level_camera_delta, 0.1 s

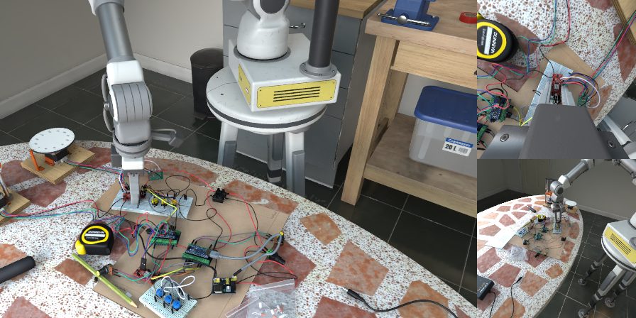R -215 598 645, -14 98 13, -17 -16 97, 19. Camera 625, 0 62 79, 100 -1 0

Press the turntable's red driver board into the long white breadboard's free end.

R494508501501488500490
